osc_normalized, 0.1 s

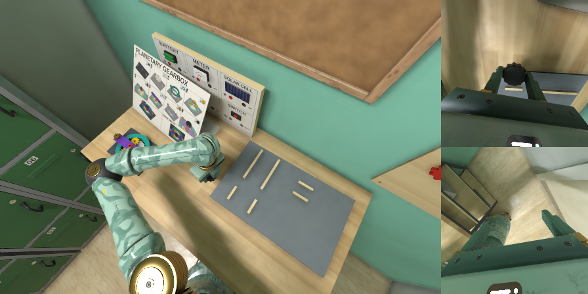R 505 -404 187, 0 0 -100, 0 -100 0, 110. L 326 466 88, 0 -1 -100, 95 31 0, 47. Camera 275 229 776, 18 41 -89, 88 -46 -4

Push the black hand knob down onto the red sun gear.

[-0.002, 0.001, 0.001, 0.000, 0.000, 0.000, -1.00, -0.099, 0.117, -0.002, -0.005, -0.004, 0.013, 0.45]
